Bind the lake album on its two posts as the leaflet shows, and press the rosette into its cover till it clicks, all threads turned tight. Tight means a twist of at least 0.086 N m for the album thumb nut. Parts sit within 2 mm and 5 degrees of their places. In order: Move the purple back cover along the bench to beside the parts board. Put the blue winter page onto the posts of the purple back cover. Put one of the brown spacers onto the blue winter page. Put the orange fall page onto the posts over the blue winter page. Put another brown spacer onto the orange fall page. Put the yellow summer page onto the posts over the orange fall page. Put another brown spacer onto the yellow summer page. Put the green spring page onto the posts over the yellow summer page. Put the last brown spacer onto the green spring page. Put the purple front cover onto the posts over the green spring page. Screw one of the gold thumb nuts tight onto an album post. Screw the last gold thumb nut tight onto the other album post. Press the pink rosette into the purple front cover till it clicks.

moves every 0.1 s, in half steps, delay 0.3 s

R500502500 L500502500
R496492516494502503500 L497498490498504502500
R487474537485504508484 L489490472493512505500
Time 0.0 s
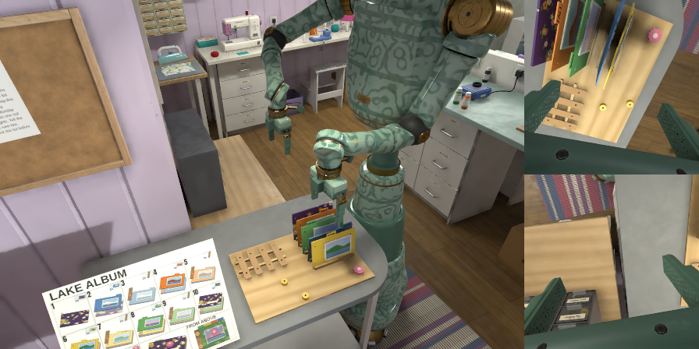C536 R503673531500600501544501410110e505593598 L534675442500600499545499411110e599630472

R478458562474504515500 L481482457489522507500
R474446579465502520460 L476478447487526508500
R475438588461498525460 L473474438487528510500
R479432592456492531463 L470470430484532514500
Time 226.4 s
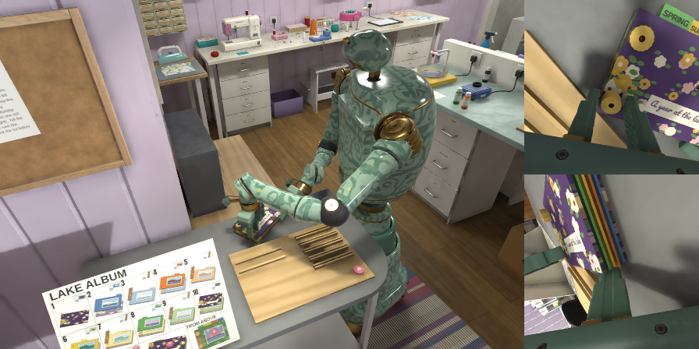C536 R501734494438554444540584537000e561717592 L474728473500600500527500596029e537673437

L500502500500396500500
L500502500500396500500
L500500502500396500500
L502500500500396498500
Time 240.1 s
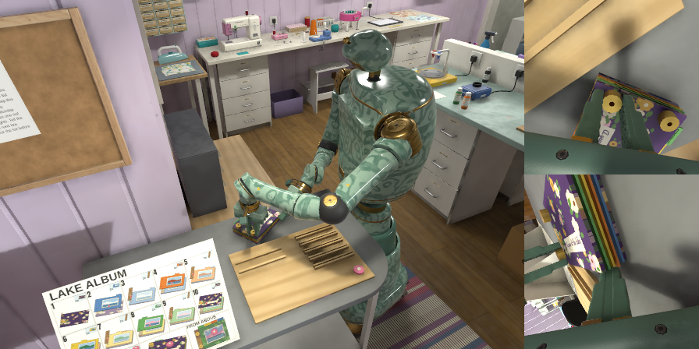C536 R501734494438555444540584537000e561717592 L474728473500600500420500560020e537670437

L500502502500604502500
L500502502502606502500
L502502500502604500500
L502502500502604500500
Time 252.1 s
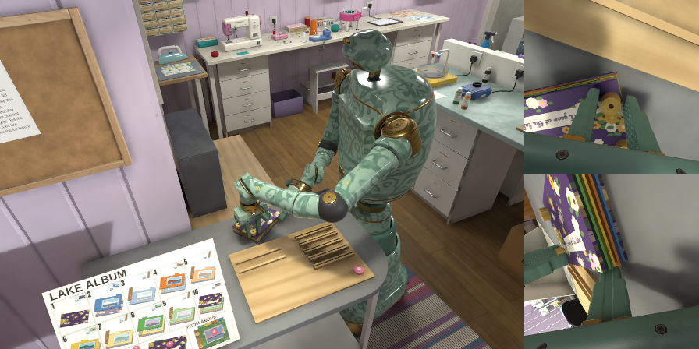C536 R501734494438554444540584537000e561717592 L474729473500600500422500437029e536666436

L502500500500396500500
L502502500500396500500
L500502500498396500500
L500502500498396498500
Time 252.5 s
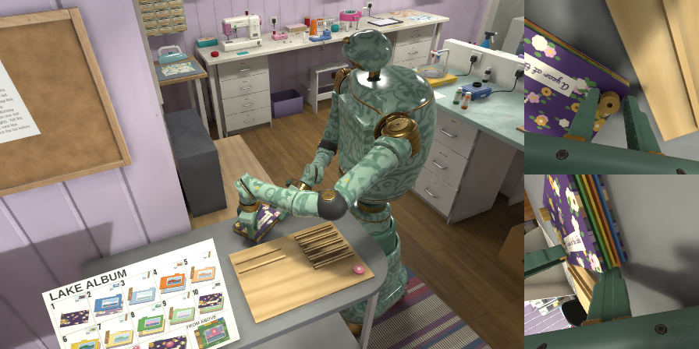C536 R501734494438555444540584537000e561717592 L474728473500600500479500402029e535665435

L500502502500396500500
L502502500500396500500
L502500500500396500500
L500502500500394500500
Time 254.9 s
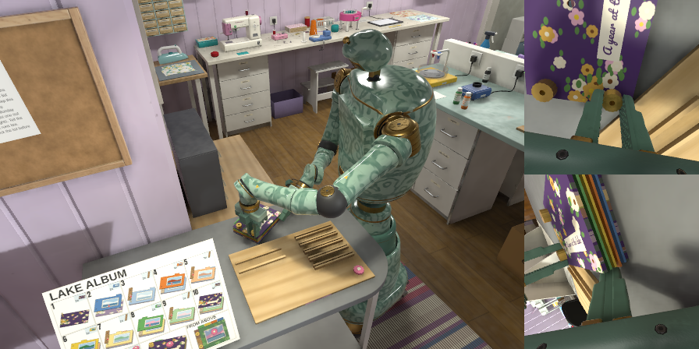C536 R501734494438555444540584537000e561717592 L474729473501600500564500423020e535663435

L500502500502604500500
L500500500502604500500e502502498
L502500500500604500500
L502500500500604502500
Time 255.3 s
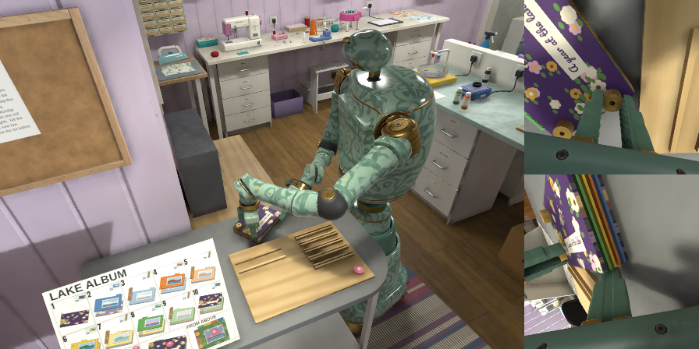C536 R501734494438555444540584537000e561717592 L474729473500600500491500400020e535665436

L502502500502604502500
L500502500502604500500
L500502500500604500500
L500502500500606500500
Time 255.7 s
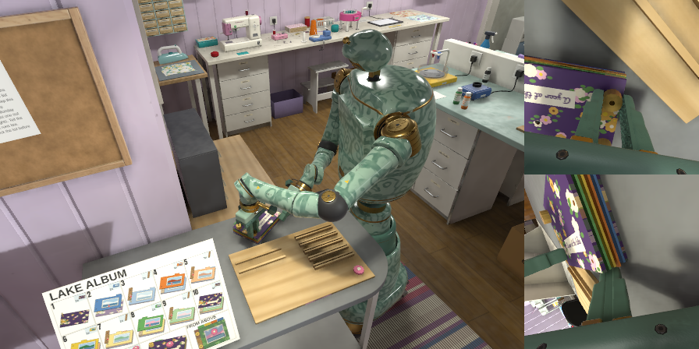C536 R501734494438555444540584537000e561717592 L474729473500600500424500435020e536667436

L500500500500606500500
L500502500500604500500
L500502500500604502500
L502502500502604502500
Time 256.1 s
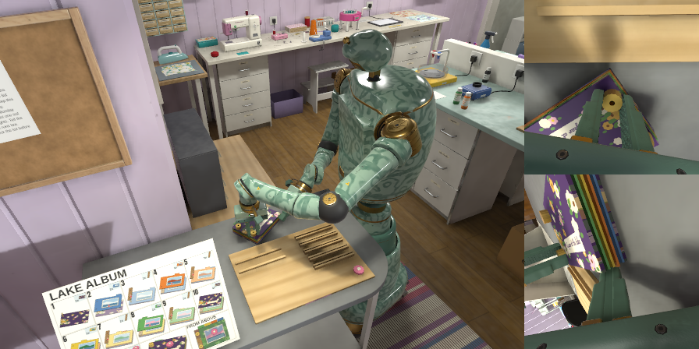C536 R501734494438555444540584537000e561717592 L474729473500600500400500507020e536669436

L502500502502604500500
L500500502502604500500
L500502502502604500500
L500502500502606502500
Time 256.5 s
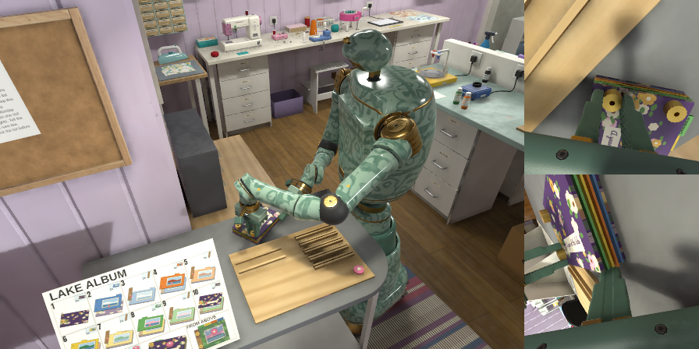C536 R501734494438555444540584537000e561717592 L474729473500600500427500568020e537671437

L502502500502606502500
L502502502502604502500
L502502502502604500500
L502502502500604500500
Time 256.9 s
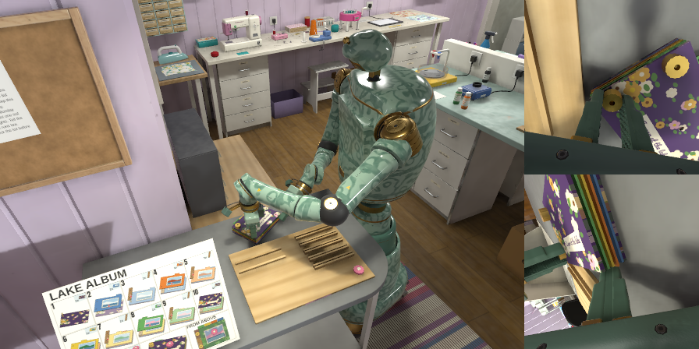C536 R501734494438555444540584537000e561717592 L474729473500600500505500600020e537673438

L500500500500600500500
L500500500500580500500
L500500500502554500500
L502500502502526500500
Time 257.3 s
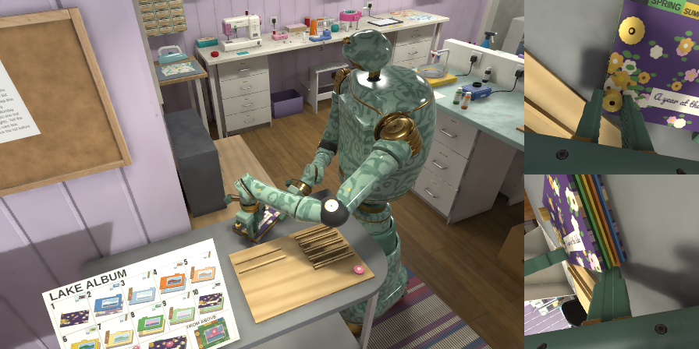C536 R501734494438555444540584537000e561717592 L474729473500600500572500569020e538675438

L502500502500508500500
hold
L500502500
hold
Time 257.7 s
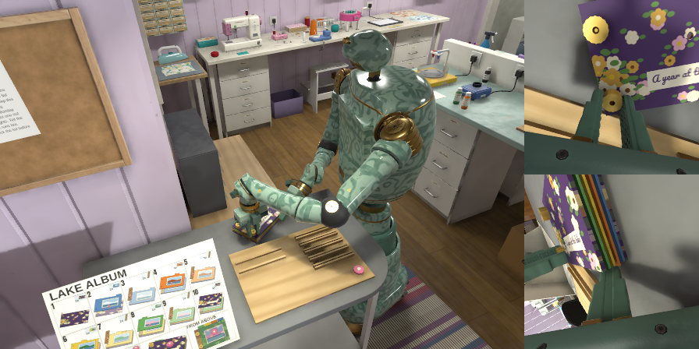C536 R501734494438555444540584537000e561717592 L474729473500600500587500549020e538675439

hold
L502500500500500500510
L502500500500500500509
hold
L500502500
L500502500500488500500
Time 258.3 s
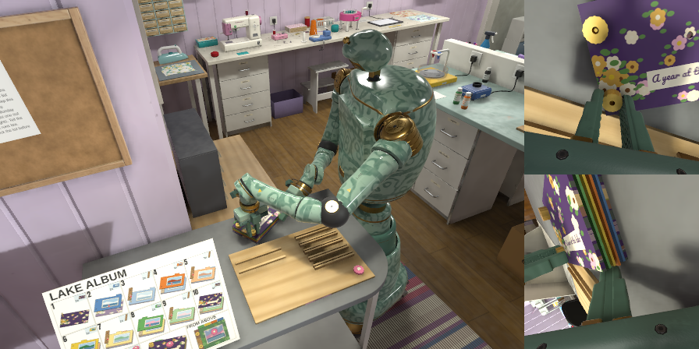C536 R501734494438555444540584537000e561717592 L474729473500600500587500549030e538675439

L500502500500448500500
L500502500500412500500
L500502500500398500500
L500502500498396500500
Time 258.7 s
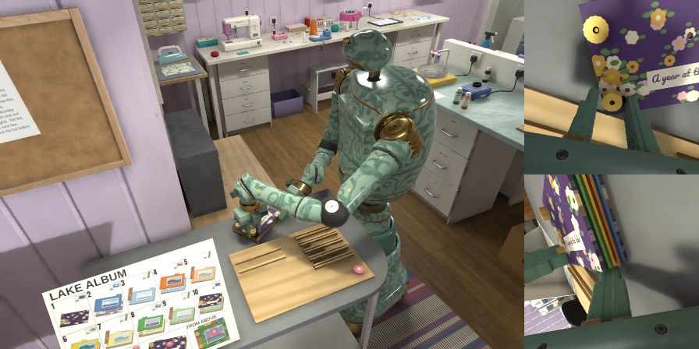C536 R501734494438555444540584537000e561717592 L474729473500600500583500555029e538675438

L502502500498396498500
L502500500500394498500
L500500500500396500500
L500500500500396500500
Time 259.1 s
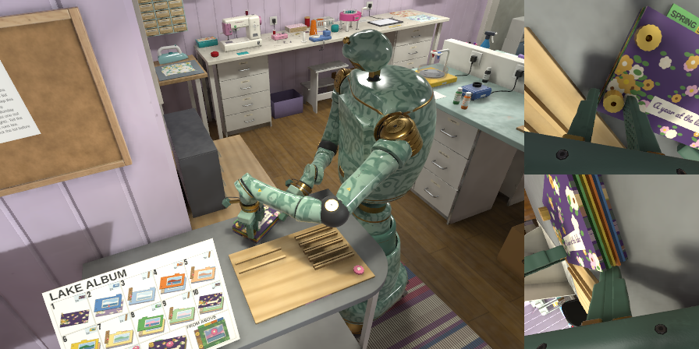C536 R501734494438555444540584537000e561717592 L474729473500600500523500597029e537673438

L500502500498396500500
L502502500498396500500
L502502500500396500500
L500502500500394500500
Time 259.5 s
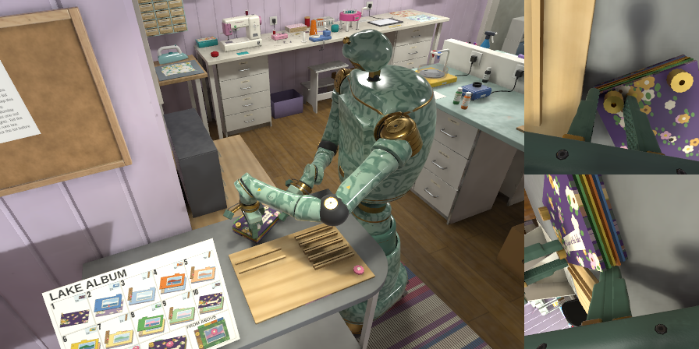C536 R501734494438555444540584537000e561717592 L474729473500600500448500586029e537671437

L500502500500394498500
L502502500500396498500
L500500500500396500500
L500500500498396500500
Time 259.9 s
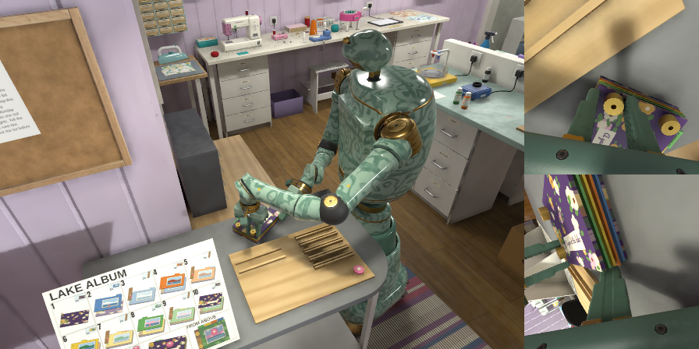C536 R501734494438555444540584537000e561717592 L474729473500600500403500524029e536670436

L500502500498394498500
L502502500500394498500
L500500500500396500500
L502502500500396500500
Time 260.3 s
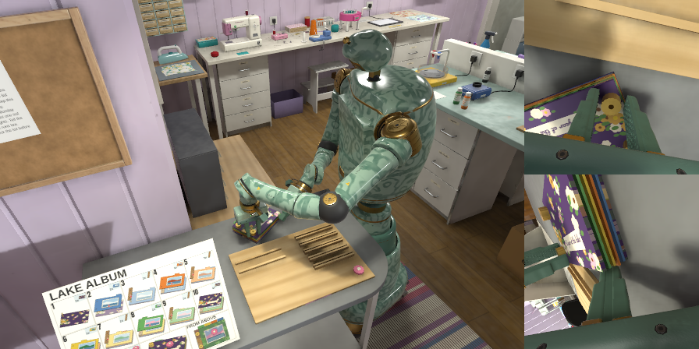C536 R501734494438554444540584537000e561717592 L474729473500600500413500450029e536668436

L502502500500396500500
L500502500500396500500
L500500500498396500500
L502502500498394498500e494480499
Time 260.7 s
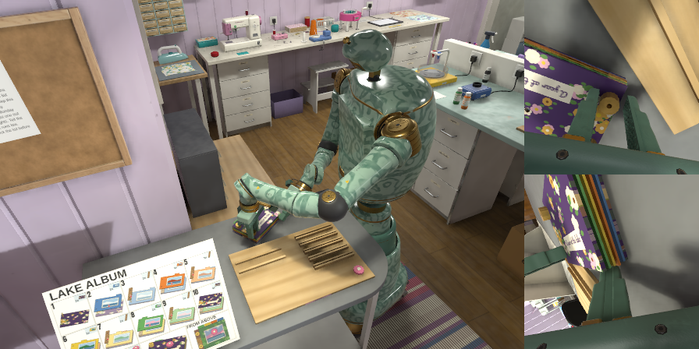C536 R501734494438555444540584537000e561717592 L474729473500600500474500404029e535666435

L500502502500394500500
L500502500500396500500
L500500500500396500500
L500500500500396500500
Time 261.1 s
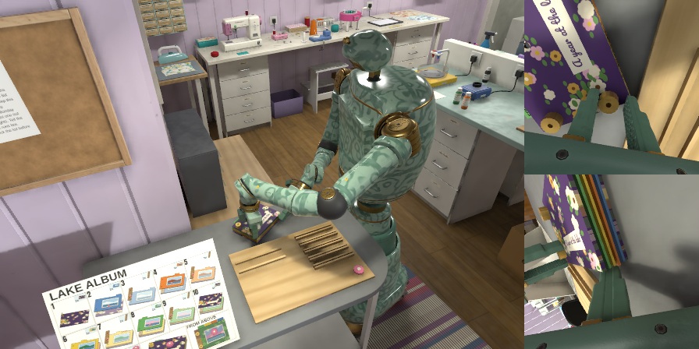C536 R501734494438554444540584537000e561717592 L474729473500600500549500413029e534662435

L502502500500396500500
L502502500500402500500
L500500500500426500500
L500502500500454500500
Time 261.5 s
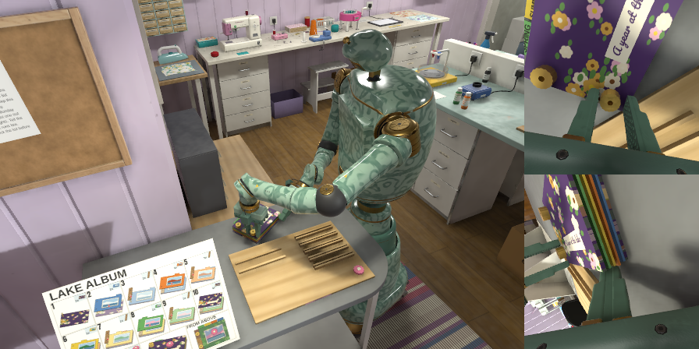C536 R501734494438555444540584537000e561717592 L474729473500600500596500472029e534660435

L500502502500478500500
hold
L502500500
L502500500500500500471
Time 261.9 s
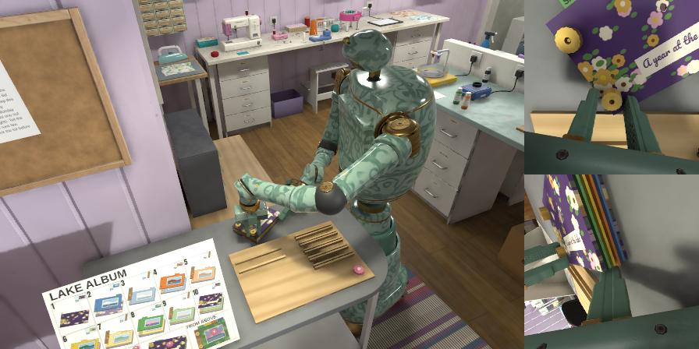C536 R501734494438555444540584537000e561717592 L474729473500600500598500519029e534659435

hold
L500502500
hold
L500502500500514500500
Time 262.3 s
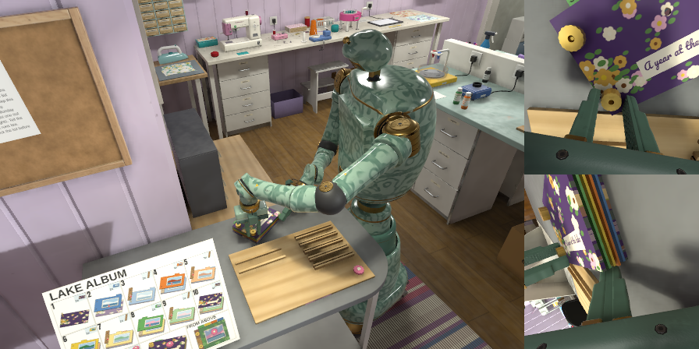C536 R501734494438555444540584537000e561717592 L474729473500600500598500520020e534659435

L500502500500552500500
L500502500500588500500
L502502500500604500500
L502502500502606500500
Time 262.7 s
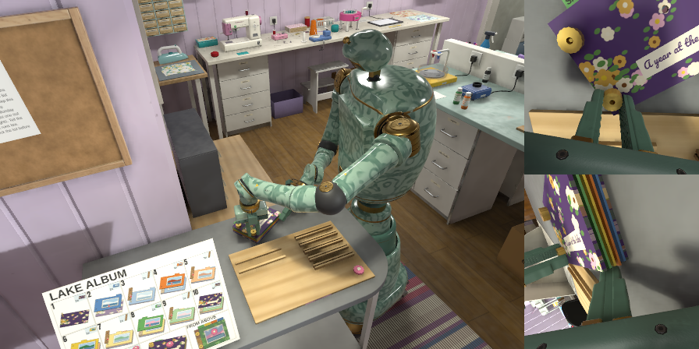C536 R501734494438555444540584537000e561717592 L474729473500600500600500504020e534659435

L502502500502606500500
L500502500500606500500
L500502500500606502500
L500502500500606502500
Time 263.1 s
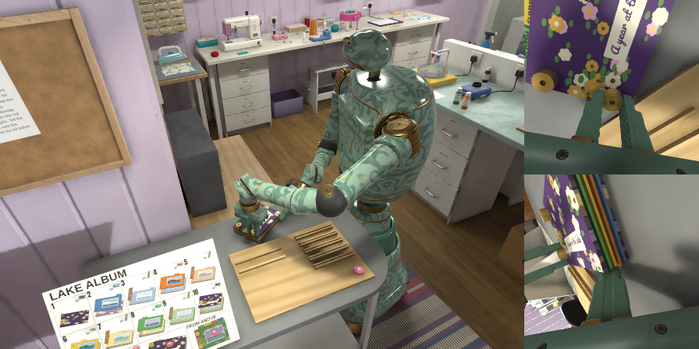C536 R501734494438555444540584537000e561717592 L474729473500600500574500433020e534662435

L502502500500604500500
L502502500500606500500
L500502500502606500500
L500502500502606500500
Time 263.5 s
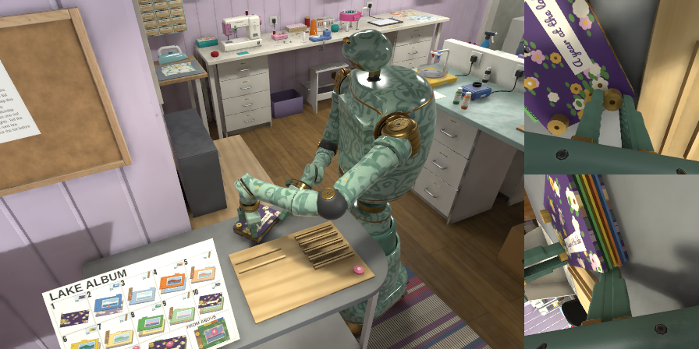C536 R501734494438555444540584537000e561717592 L474729473500600500505500400019e535665435

L500502498500606500500
L500502500500606502500
L502502500500606502500
L502502500500606500500
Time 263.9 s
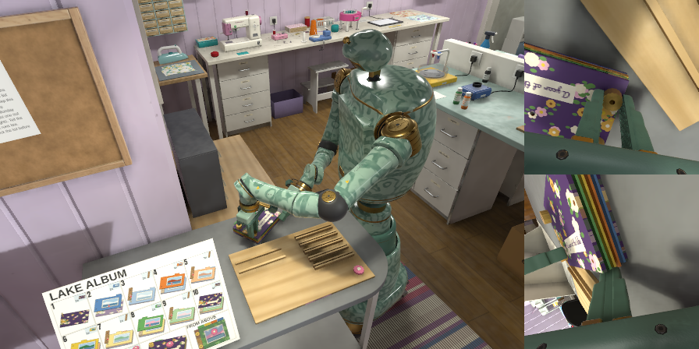C536 R501734494438555444540584537000e561717592 L474729473500600500433500426019e536667436

L500502500500606500500
L500502500502600500500
L500502500502580500500
L500502500500558500500
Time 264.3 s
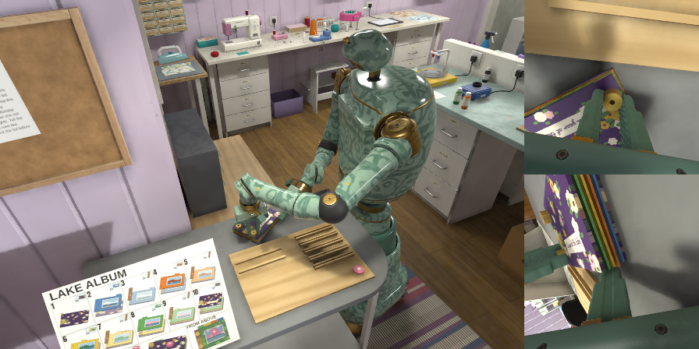C536 R501734494438554444540584537000e561717592 L474729473500600500400500495019e536669436

L500502500500550500500
L500502500500550500500
L500502500500550500500
L500502502500546502500
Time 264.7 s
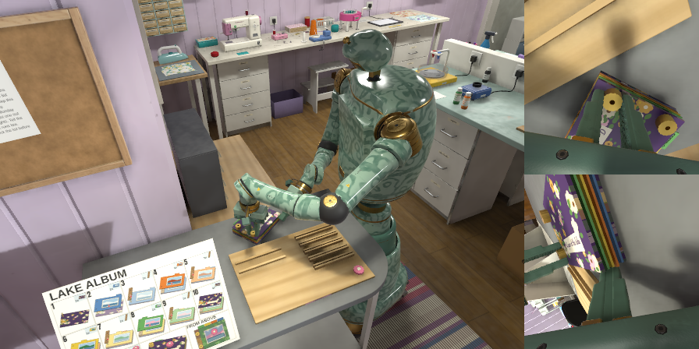C536 R501734494438555444540584537000e561717592 L474729473500600500410500544019e537670437

L500502502502534502500
L502502500502522500500
L500502500500496500500
hold
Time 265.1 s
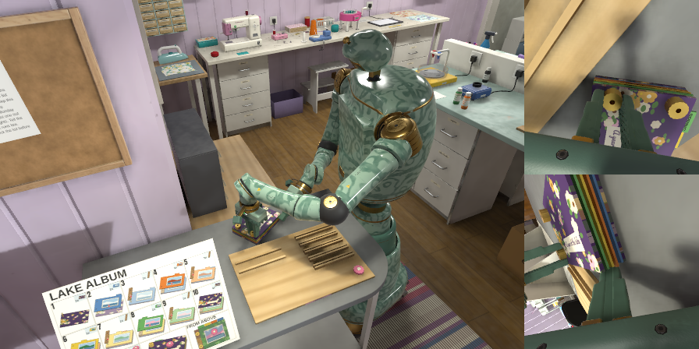C536 R501734494438555444540584537000e561717592 L474729473500600500428500570019e537671437

hold
hold
hold
L500502500498516500500
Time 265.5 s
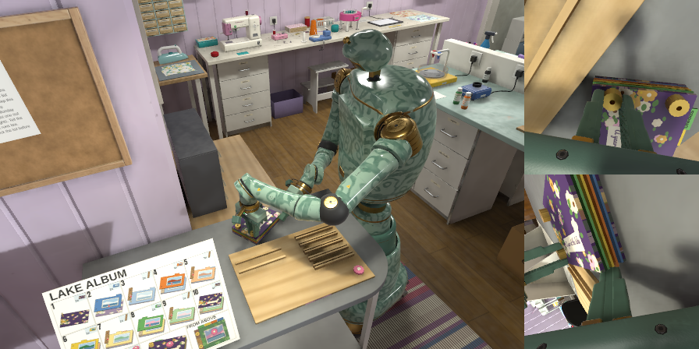C536 R501734494438555444540584537000e561717592 L474729473500600500427500569019e537671437

L500502500500532500500
L502502500500540500500
L502502500500538500500
L502502500500526500500
hold
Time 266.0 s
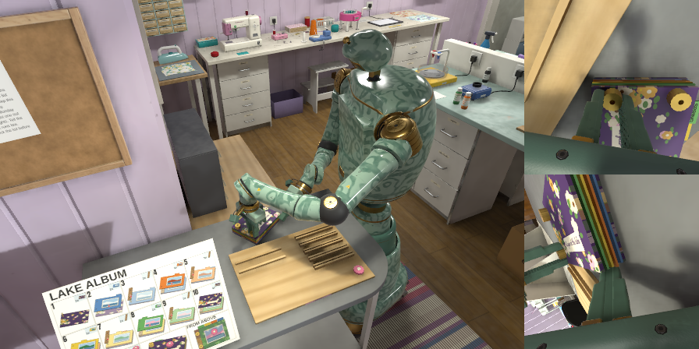C536 R501734494438555444540584537000e561717592 L474729473500600500438500578019e537672437

hold
hold
hold
hold
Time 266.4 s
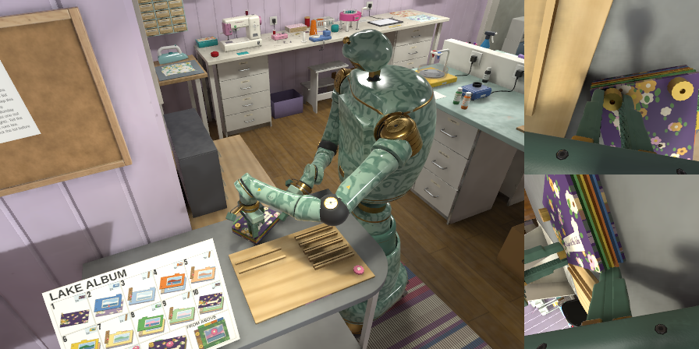C536 R501734494438555444540584537000e561717592 L474729473500600500450500587019e537672437

hold
hold
L502502500500520500500
L502502502500536500500
L502502502500528500500
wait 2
L502502498500502500513
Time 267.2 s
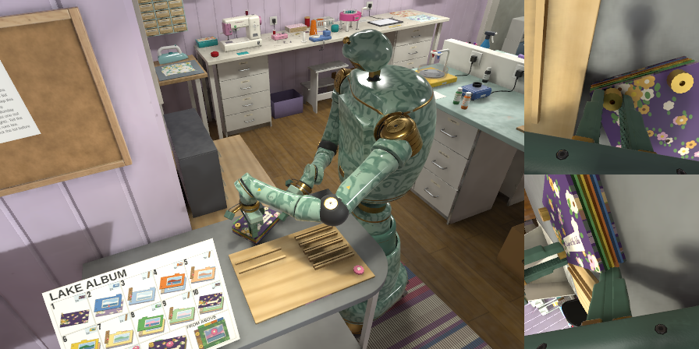C536 R501734494438555444540584537000e561717592 L474729473500600500464500593019e537672437

hold
hold
hold
L500500500500494500500
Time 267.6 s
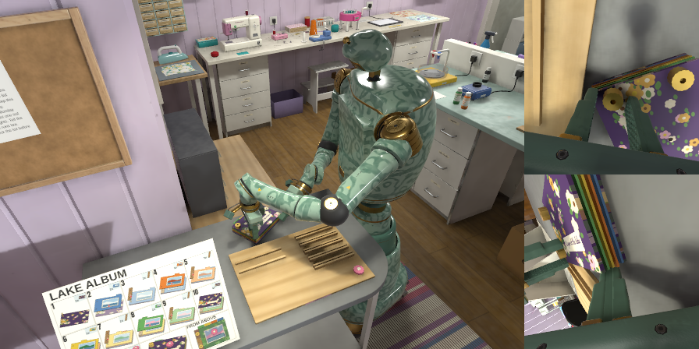C536 R501734494438555444540584537000e561717592 L475729473500600500466500594032e537672437

R506500503 L504486499500454500500
R510496503 L511472495500414500500
R510492503 L532466486500394500500
R508492503 L554468472498390500500
R508490503 L580476457500388498500
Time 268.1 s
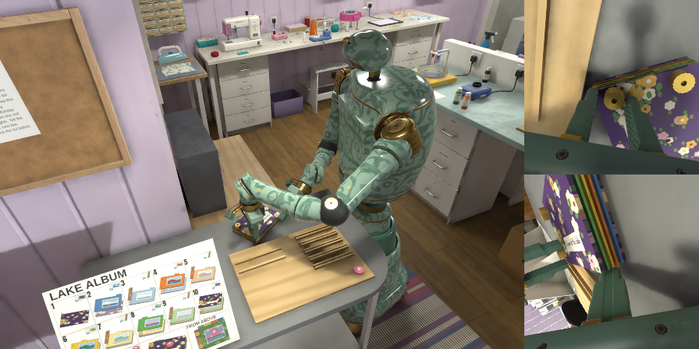C536 R502734494438555444540584537000e562717592 L475727473500600500445500584032e538670435

R508486503 L597484448500388498500
R506482503500502500500 L610490443500390498500
R504480502 L614492442500394498500
R503476504500502500500 L614494442500410496500
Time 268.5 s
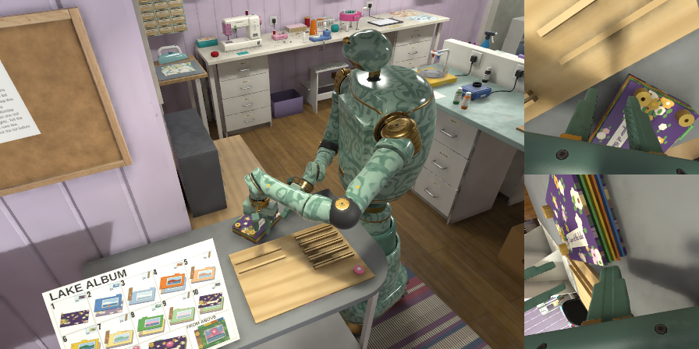C536 R504731495438554444540584537000e563717592 L488720466499600500402499518032e549664421

R501474504500502500500 L614498442500432496504
R500472504500502500500 L616506442502468498500
R498474504500502500500 L616512440502504498504
R498474504500502500500 L614514440500520498500
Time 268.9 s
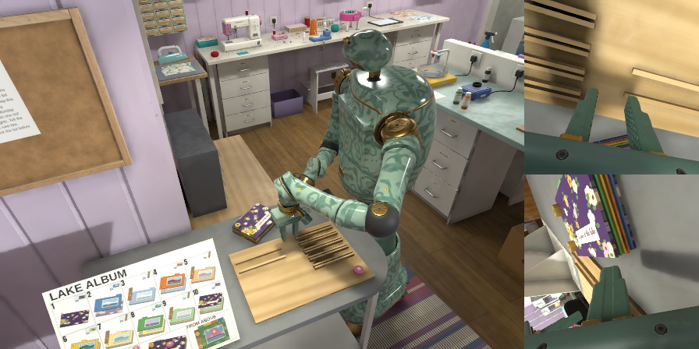C536 R504727496437555444541584536000e564718591 L509718455499600499411499454032e564658410

R496476503500502500500 L614516442500524498504
R496478501500502500500 L612516443500522498500
R494480501500502500500 L605516447500522498500
R492480503500502500500 L590514453500518500500
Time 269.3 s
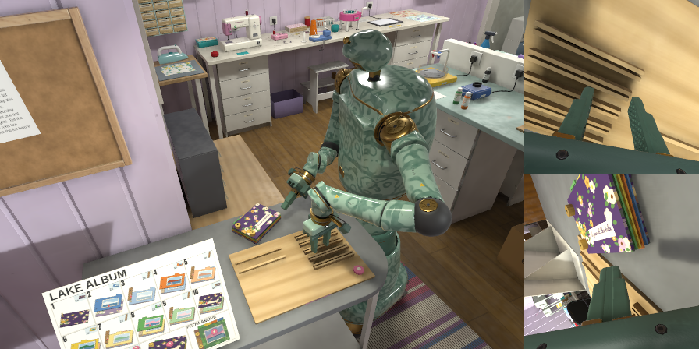C536 R504721496437555445541584536000e564717589 L533720443499600500415499448040e590649402

R492480503500502500500 L569512462500514500500e568456518
R496488501 L539508479
L513504494500502500503
L502502500
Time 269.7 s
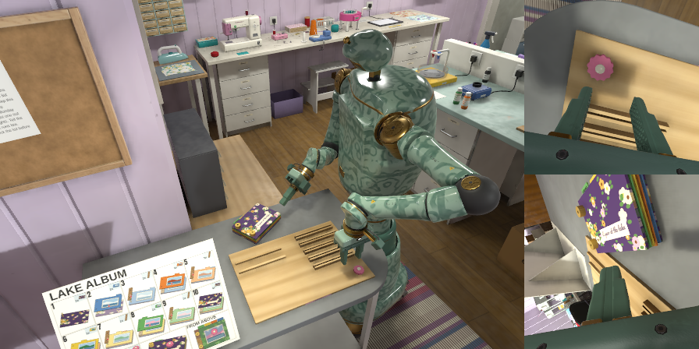C536 R502715497436555446542584535000e563717586 L557723431500600500407499463044e615632405

hold
hold
hold
hold
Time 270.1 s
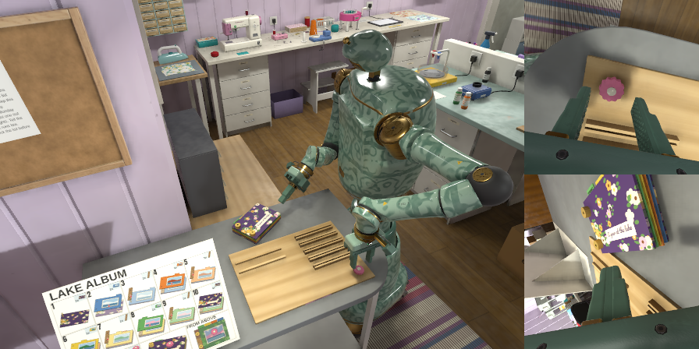C536 R502714497436555446542584535000e563717586 L560724429499600500406499465047e617631406

hold
hold
R498502500 L498502500
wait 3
L502514502
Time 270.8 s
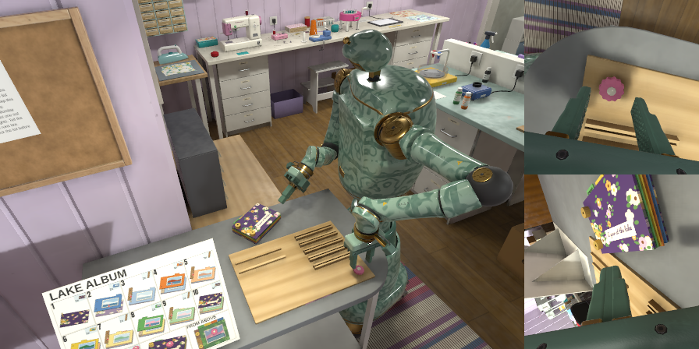C536 R502714497436555446542584535000e563717586 L560724429500600500406500465047e617631405

L500528504500500498500
L500534504
L500534502
L502528502500502500500
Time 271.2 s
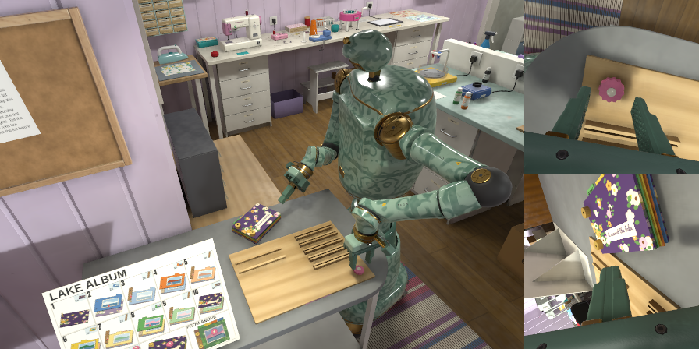C536 R502714497436555446542584535000e563717586 L560726430500600500406500465047e615633405

L502522502
L500514500
L500508500
hold
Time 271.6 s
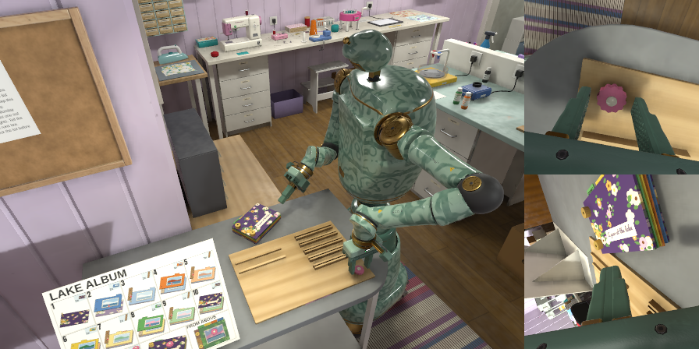C536 R502714497436555446542584535000e563717586 L560732430501600500406501465047e612635404

hold
L500502500498500500460
L500502500498500500460
L500502500500500500460
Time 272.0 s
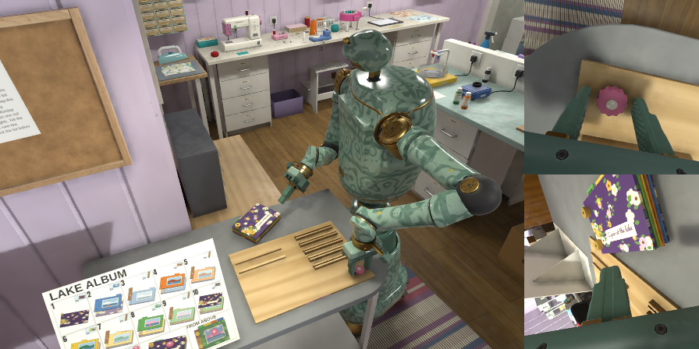C536 R502714497436555446542584535000e563717586 L560733430501600500406501465047e611636404

hold
hold
hold
L498486504
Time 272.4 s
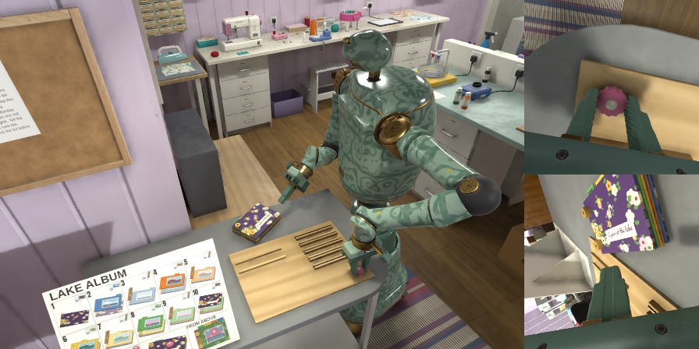C536 R502714497436555446542584535000e563717586 L560733430501600500406501466031e611636404

L489468509500498500500
L470462518500494500500
L448464532500490500500
L422470547500486500500
L404478559500484500500
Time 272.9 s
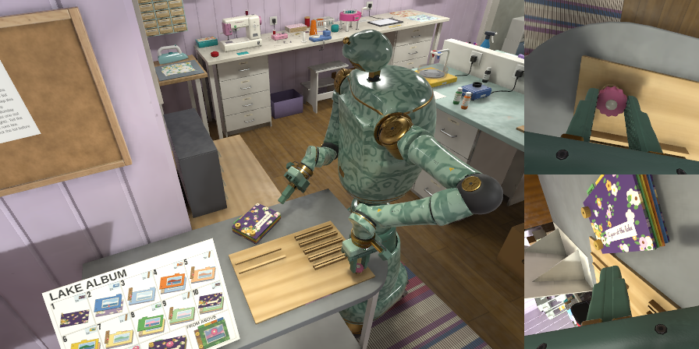C536 R502714497436555446542584535000e563717586 L558728431501600500407500464031e611635404

L395484566500482500500
L393486569500482500500e380562511
L392488573500482502500
L396492576498480502500
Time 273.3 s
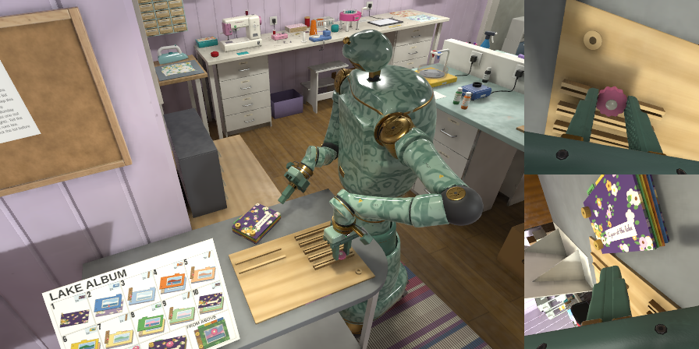C536 R501714497436555446542584535000e563717586 L540722441501600500411501454031e593648402

L399496580500480502500
L399498580500482502500
L401500583500480502500
L403502585500480502500
